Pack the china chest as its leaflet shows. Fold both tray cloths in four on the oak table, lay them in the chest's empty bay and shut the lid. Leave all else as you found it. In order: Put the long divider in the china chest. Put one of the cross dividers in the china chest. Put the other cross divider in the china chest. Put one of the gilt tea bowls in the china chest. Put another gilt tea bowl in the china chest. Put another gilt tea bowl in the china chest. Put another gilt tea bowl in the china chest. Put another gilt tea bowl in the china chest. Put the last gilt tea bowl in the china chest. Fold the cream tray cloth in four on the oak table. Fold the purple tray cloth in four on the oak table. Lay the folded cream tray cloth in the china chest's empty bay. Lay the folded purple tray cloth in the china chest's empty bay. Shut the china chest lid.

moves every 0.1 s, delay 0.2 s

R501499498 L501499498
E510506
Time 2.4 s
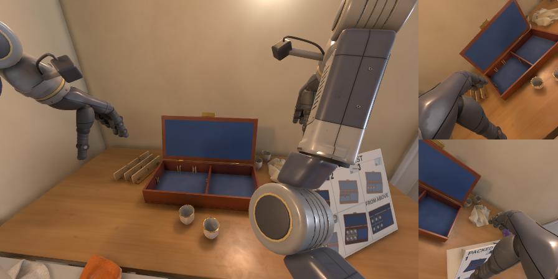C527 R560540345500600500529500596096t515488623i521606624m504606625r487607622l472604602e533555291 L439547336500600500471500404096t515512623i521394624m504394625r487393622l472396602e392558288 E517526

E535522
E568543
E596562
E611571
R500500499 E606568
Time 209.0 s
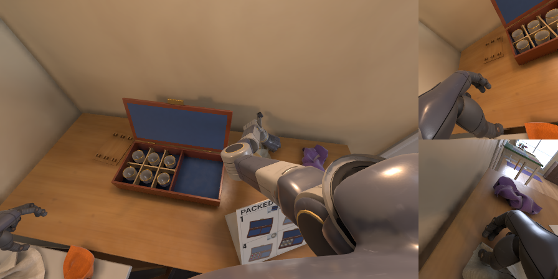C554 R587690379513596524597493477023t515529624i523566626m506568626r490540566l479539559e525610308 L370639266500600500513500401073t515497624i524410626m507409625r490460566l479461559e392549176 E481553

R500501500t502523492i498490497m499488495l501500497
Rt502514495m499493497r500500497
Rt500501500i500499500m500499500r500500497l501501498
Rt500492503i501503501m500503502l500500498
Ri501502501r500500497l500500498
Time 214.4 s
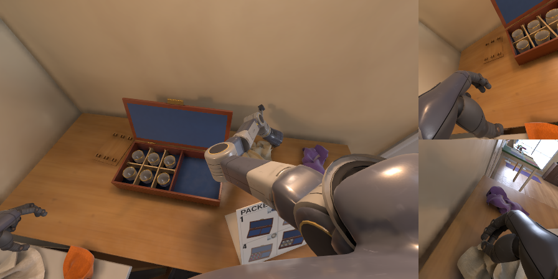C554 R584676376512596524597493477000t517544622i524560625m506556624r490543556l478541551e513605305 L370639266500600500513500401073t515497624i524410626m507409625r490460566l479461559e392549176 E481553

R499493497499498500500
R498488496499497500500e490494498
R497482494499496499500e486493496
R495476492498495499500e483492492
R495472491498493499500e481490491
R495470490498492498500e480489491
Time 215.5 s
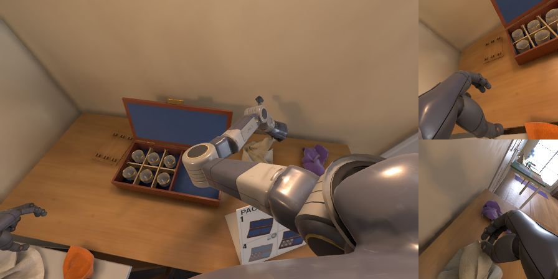C554 R580654369512597521599489495000t517544622i524559625m506556624r490543556l478541551e498597298 L370639266500600500513500401073t515497624i524410626m507409625r490460566l479461559e392549176 E481553

R494468491498491497500e486486491
R494469492498490497500e487488490
R494468492499490496500e487488488
R495467493500489495500
R494468493500489496500
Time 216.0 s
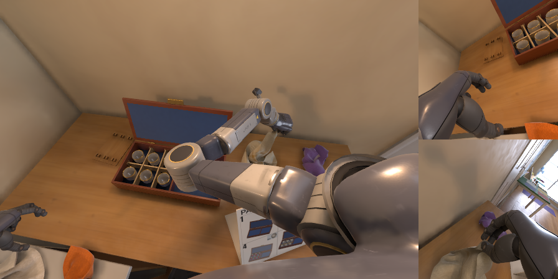C554 R575636364513597520598485513000t517544622i524559625m506556624r490543556l478541551e489590292 L370639266500600500513500401073t515497624i524410626m507409625r490460566l479461559e392549176 E481553

R494468493500489496500
R494468494500488495500e490487489
R495468494500488495500e490487489
R494468494500489495500e492487490
R494468493500489495500e493488490
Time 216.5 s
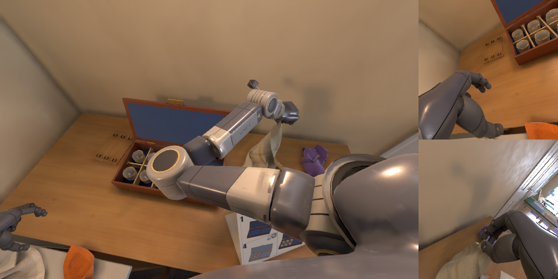C554 R572618360517596523591476534000t517544622i524559625m506556624r490543556l478541551e483583285 L370639266500600500513500401073t515497624i524410626m507409625r490460566l479461559e392549176 E481553

R495468493500488495500e493487491
R495468493500488495500e494486492
R494468493500488495500e494485492
R494468494500488495500
R495468494500489495500
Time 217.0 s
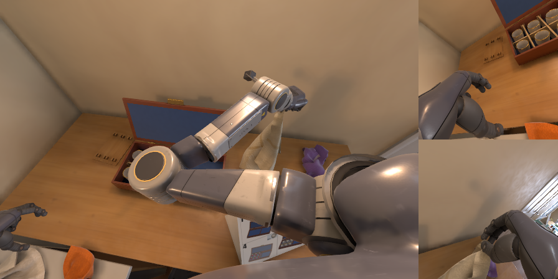C554 R568600357521594527578467553000t517544622i524559625m506556624r490543556l478541551e479576280 L370639266500600500513500401073t515497624i524410626m507409625r490460566l479461559e392549176 E481553

R495468493500489496500
R495469493500489496500
R495471494500489496500
R496475495500490496500e497484497
R497480496500492497500e497486497
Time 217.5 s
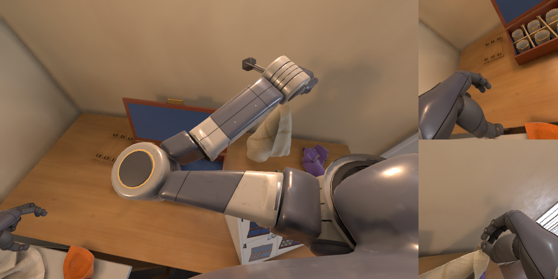C554 R564582354523592532562461568000t517544622i524559625m506556624r490543556l478541551e477567278 L370639266500600500513500401073t515497624i524410626m507409625r490460566l479461559e392549176 E481553

R499486496500495498500t500514494m500493497e498492498
R500491497500497499500e499496499
R501496499e500496500
hold
hold
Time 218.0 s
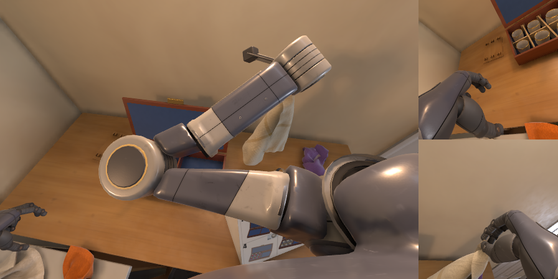C554 R562571352523591535550458576000t517544622i524559625m506555624r490543556l478541551e476561277 L370639266500600500513500401073t515497624i524410626m507409625r490460566l479461559e392548176 E481553

hold
hold
hold
hold
hold
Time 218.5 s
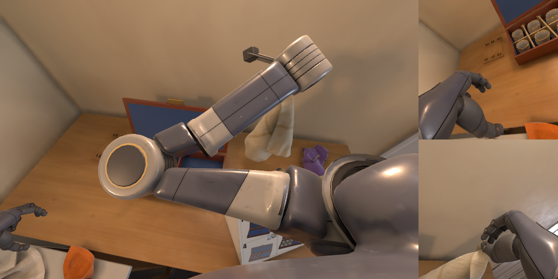C554 R562572352523591535550458576000t517544622i524559625m506555624r490543556l478541551e476560277 L370639266500600500513500401073t515497624i524410626m507409625r490460566l479461559e392549176 E481553

hold
hold
hold
hold
hold
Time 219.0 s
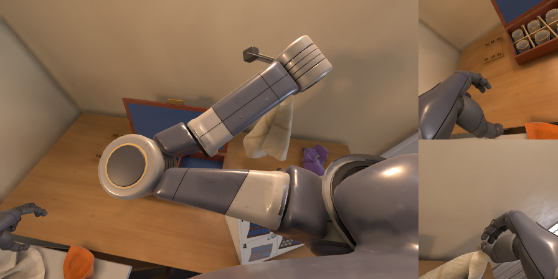C554 R562572352523591535550458576000t517544622i524559625m506555624r490543556l478541551e476560277 L370639266500600500513500401073t515497624i524410626m507409625r490460566l479461559e392549176 E481553

hold
hold
hold
hold
hold
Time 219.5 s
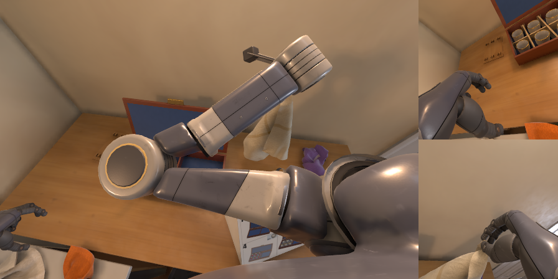C554 R562572352523591535550458576000t517544622i524559625m506555624r490543556l478541551e476560277 L370639266500600500513500401073t515497624i524410626m507409625r490460566l479461559e392549176 E481553

hold
hold
hold
hold
hold
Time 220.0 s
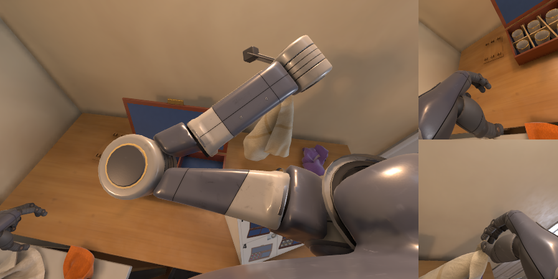C554 R562572352523591535550458576000t517544622i524559625m506555624r490543556l478541551e476560277 L370639266500600500513500401073t515497624i524410626m507409625r490460566l479461559e392549176 E481553

hold
hold
hold
hold
hold
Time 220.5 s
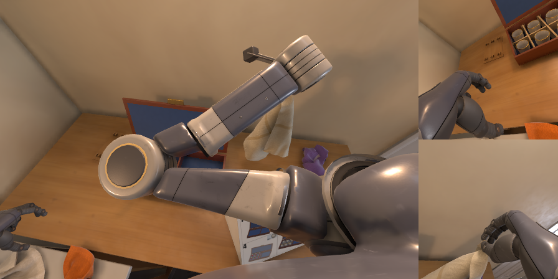C554 R562572352523591535550458576000t517544622i524559625m506555624r490543556l478541551e476560277 L370639266500600500513500401073t515497624i524410626m507409625r490460566l479461559e392549176 E481553

hold
hold
hold
hold
hold
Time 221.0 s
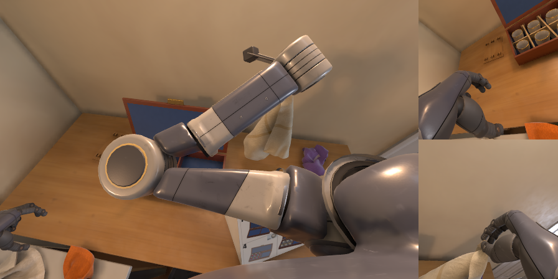C554 R562572352523591535550458576000t517544622i524559625m506555624r490543556l478541551e476560277 L370639266500600500513500401073t515497624i524410626m507409625r490460566l479461559e392549176 E481553

hold
hold
hold
hold
hold
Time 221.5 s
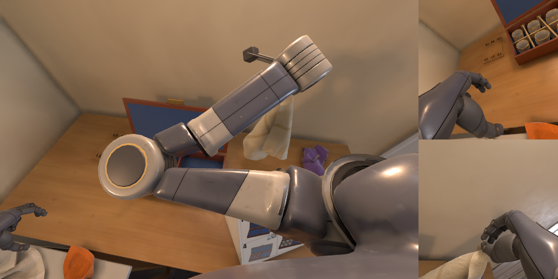C554 R562572352523591535550458576000t517544622i524559625m506555624r490543556l478541551e476560277 L370639266500600500513500401073t515497624i524410626m507409625r490460566l479461559e392549176 E481553

hold
hold
hold
hold
hold
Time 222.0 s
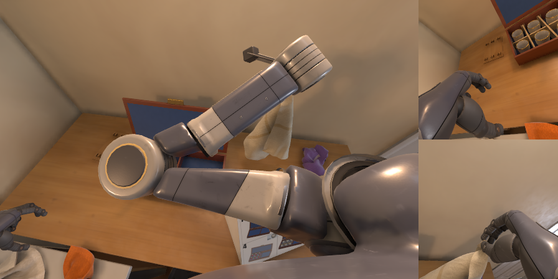C554 R562572352523591535550458576000t517544622i524559625m506555624r490543556l478541551e476560277 L370639266500600500513500401073t515497624i524410626m507409625r490460566l479461559e392549176 E481553

hold
hold
hold
hold
hold
hold
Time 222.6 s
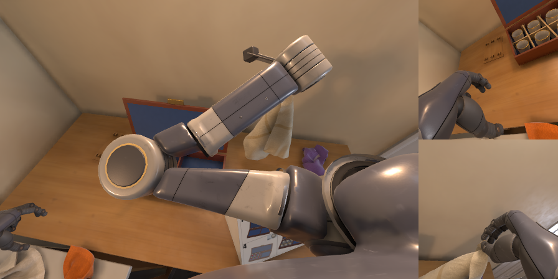C554 R562572352523591535550458576000t517544622i524559625m506555624r490543556l478541551e476560277 L370639266500600500513500401073t515497624i524410626m507409625r490460566l479461559e392549176 E481553

hold
hold
hold
hold
hold
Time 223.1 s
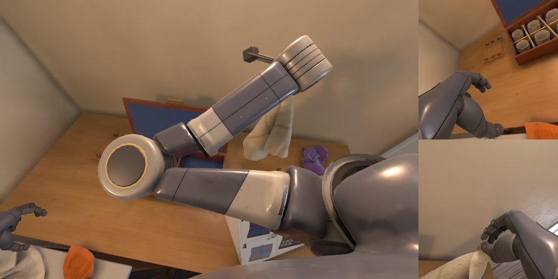C554 R562572352523591535550458576000t517544622i524559625m506555624r490543556l478541551e476560277 L370639266500600500513500401073t515497624i524410626m507409625r490460566l479461559e392549176 E481553

hold
R499498497501498500500
R495497494502497499500
R491496490502495499500
R487495486503492499500
R481493483504490499500
R477492480504488498500e495504464
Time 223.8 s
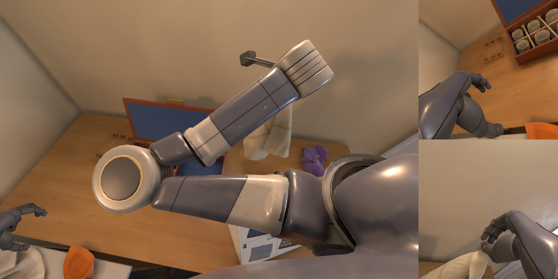C554 R558570349522590539545455578000t517544622i524559625m506555624r490543556l478541551e475561273 L370639266500600500513500401073t515497624i524410626m507409625r490460566l479461559e392549176 E481553

R475491478505486498500
R474491478505486499500
R474492480505487499500t500516493i498489496m500492496
R473493482504487499500t501521490i498486495m499490495e505510463
R471494486504487499500t502524488i497484494m499488494e507512464
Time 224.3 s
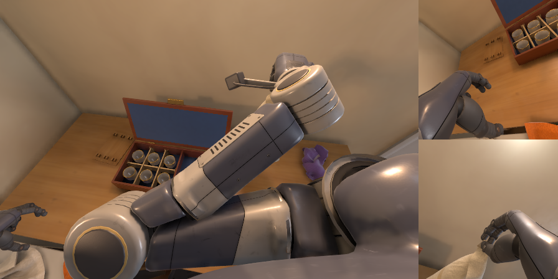C554 R543565339514585552523447581000t517544622i523559625m506555624r490543556l478541551e474564255 L370639266500600500513500401073t515497624i524410626m507409625r490460566l479461559e392549176 E481553

R470496491503488499500t500518492i498488496m499492496e508514467
R468498495503489500500t500515494i498489496m500494497
R467499498502489500500m500494497
R467500500502489500500
R466500501502490501500
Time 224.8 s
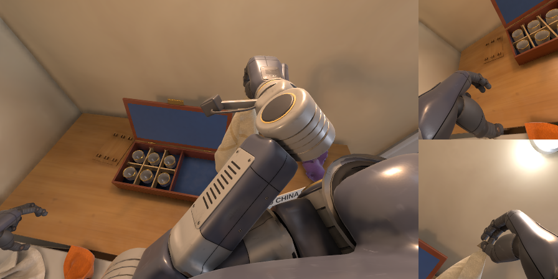C554 R525563334502581559504441580000t517544623i523559626m506554624r490543556l478541551e478573236 L370639266500600500513500401073t515497624i524410626m507409625r490460566l479461559e392549177 E481553

R466500501502490501500m499493496e508512485
R466499500502490501500e508507487
R467499500502490500500e507509491
R469500500502490500500e506509494
R475501501502492501500e504507496
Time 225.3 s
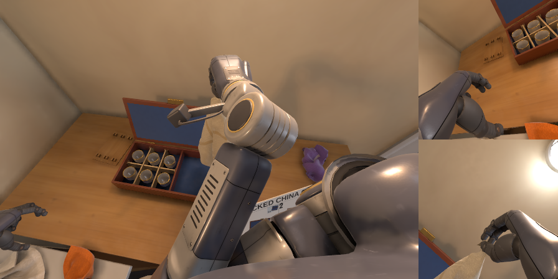C554 R505563334490578561488438577000t518544623i524559626m505554624r490543556l478541551e482580228 L370639266500600500513500401073t515497624i524410626m507409625r490460566l479461559e392549176 E481553

R480500501502493501500
R486499500501495500500
R492499499500497500500
hold
R501499499
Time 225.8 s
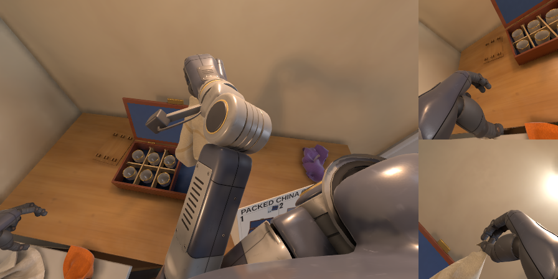C554 R492563335482577562478436574000t517544623i524558625m505554624r490543556l478541551e484583227 L370639266500600500513500401073t515497624i524410626m507409625r490460566l479461559e392548176 E481553

hold
hold
hold
hold
hold
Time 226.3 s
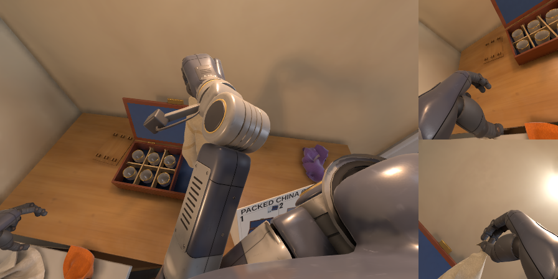C554 R491563335482577561478436574000t517544623i524558625m505554624r490543556l478541551e484583227 L370639266500600500513500401073t515497624i524410626m507409625r490460566l479461559e392548176 E481553

hold
hold
hold
hold
hold
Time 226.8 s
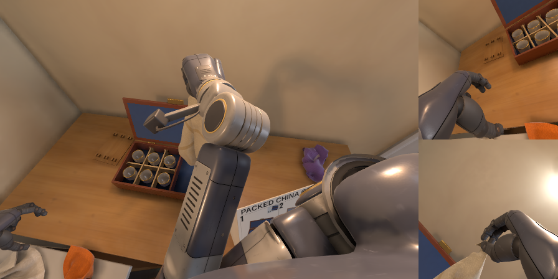C554 R491563335482577561478436574000t517544623i524558625m505554624r490543556l478541551e484583227 L370639266500600500513500401073t515497624i524410626m507409625r490460566l479461559e392548176 E481553

hold
B499501499
B494505496
B486511491
B478518487
